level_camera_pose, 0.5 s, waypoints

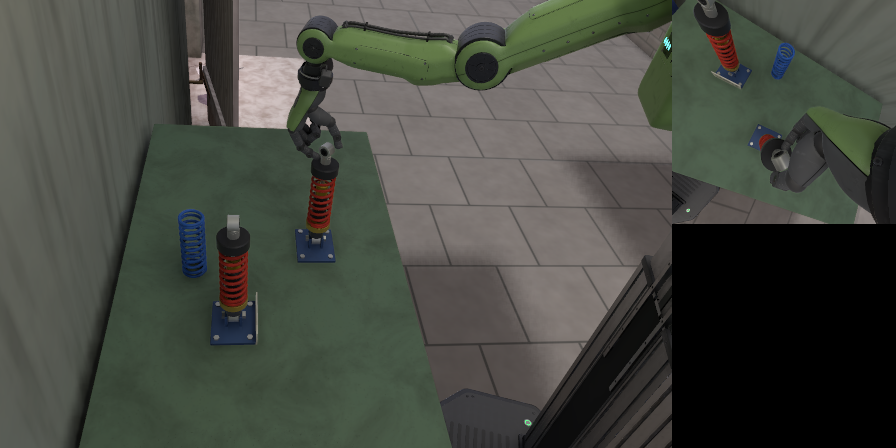R 53 643 954, 61 79 -2, -79 61 4, 22, tips 15 20 124, 15 72 125, 7 43 67, -10 41 59. Base. Camera 916, 8 66 75, 99 -11 0
R513661488561579498421561504022t500500500i500500500m500500500r500500500 B500500500

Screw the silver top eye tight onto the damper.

R514661488526581552465558426024i500503500m500500507r500499506 B500500501
